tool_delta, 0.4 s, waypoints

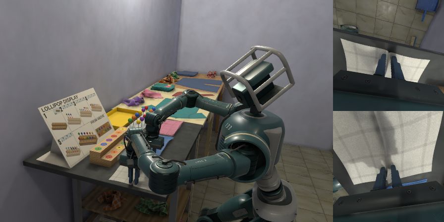R -34 646 1136, 0 100 0, -95 0 31, 14. L -96 646 948, 0 100 1, -95 0 30, 14. Base. Camera 659, 2 33 94, 100 -7 0

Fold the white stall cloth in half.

R500500503500500500493 L500501504501500500493 B500500500
